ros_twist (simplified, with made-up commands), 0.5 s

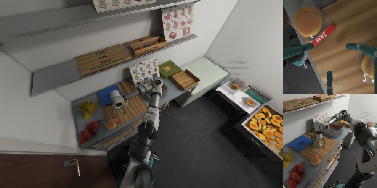R 383 -338 97, 2 18 -98, -2 -98 -18, 89, tips 0 -51 199, 44 26 200, -44 25 200. Base. Head -68 56. Camera 16 -77 1055, 21 -51 -83, -93 -37 0

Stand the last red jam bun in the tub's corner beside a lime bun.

twist: {linear: {x: 0.037, y: 0.077, z: -0.030}, angular: {x: 0.05, y: 0.01, z: -0.43}}
gripper: {position: 0.089}
thumb: {thumb_x: 0.000, thumb_y: 0.000, thumb_z: 0.000}
index: {index_x: 0.000, index_y: 0.000, index_z: 0.000}
middle: {middle_x: 0.000, middle_y: 0.000, middle_z: 0.000}
cmd_vel: {linear: {x: 0.000, y: 0.000}, angular: {z: 0.000}}
head: {pan: 0.00, tilt: 0.00}
